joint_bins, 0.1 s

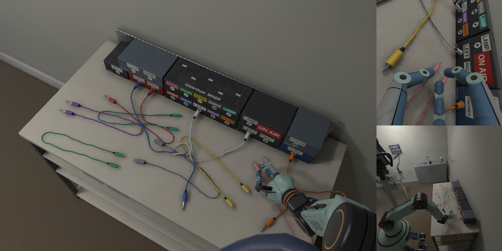R joints -5 48 106 -57 -44 77, 565 201 45, 52 64 -57, 85 -32 41, 22, tips 0 -19 146, 16 10 146, -17 10 147. Torso joints 234. Base. Camera 64 225 1046, 46 24 -86, 49 -87 2

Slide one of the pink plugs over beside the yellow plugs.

126 132 122 129 129 129 39 128 128 128 128 128 128 128 128 128 128 128 128 128
